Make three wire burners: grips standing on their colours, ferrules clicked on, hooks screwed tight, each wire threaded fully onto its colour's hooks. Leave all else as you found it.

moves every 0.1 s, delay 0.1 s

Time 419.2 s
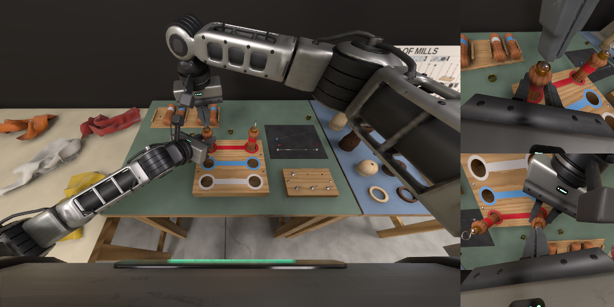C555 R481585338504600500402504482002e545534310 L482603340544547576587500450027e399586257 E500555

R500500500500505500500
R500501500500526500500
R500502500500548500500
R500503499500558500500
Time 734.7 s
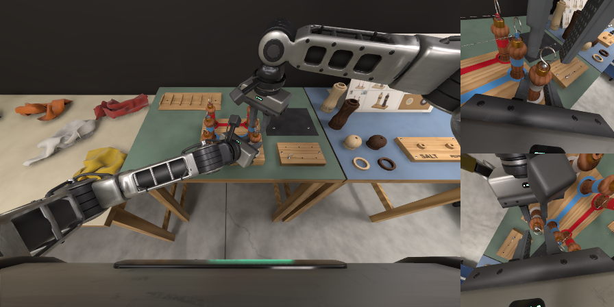C555 R519585333498600501418498556027e586531303 L521603335563547562570500429027e418585279 E500555

R499501500500443501474
R500500500500464501500
R500501500
hold
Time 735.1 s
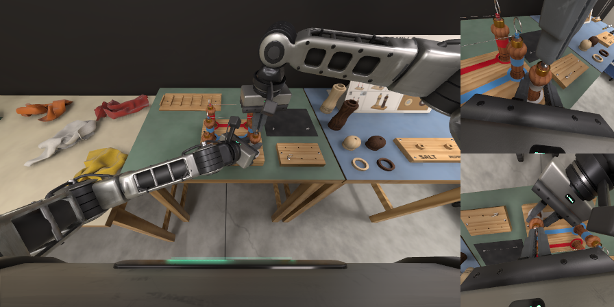C555 R519586332496600499401496483002e587532303 L521604335563547562570500429027e418586279 E500555

R500500501500504500500
R500501501500525500500
R500503501500548500500
R501503501500559500500e500500500
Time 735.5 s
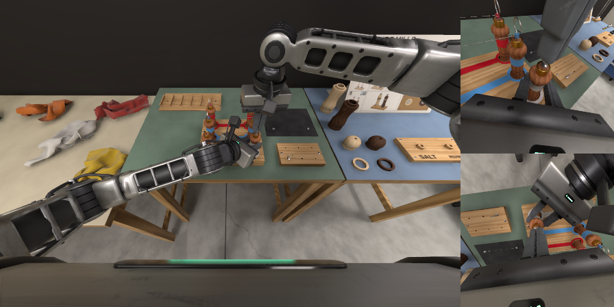C555 R519586333496600500400496508002e587533303 L521604335563547562570500429027e418586279 E500555

R501503501500561500500
R501503501500561500500
R502503501500561500500e500501500
R502503501500561500500
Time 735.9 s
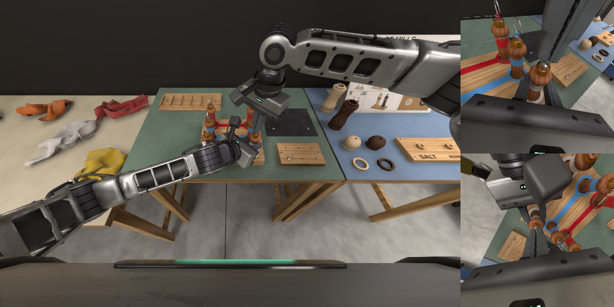C555 R519586333497600503443496582002e587532303 L521604335563547562570500429027e418586279 E500555

R502503500500561500500
R502503500499561500500e498500501
R502503500499561499500
R502503499499562499500
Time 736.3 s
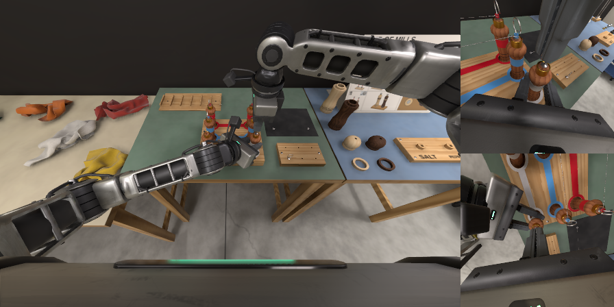C555 R519586333500600504529496596002e585532304 L521604335563547562570501429027e418586279 E500555

R502503499500562500500
R502503498500561500500e498501501
R502503498499559500500
R501503498499548500500
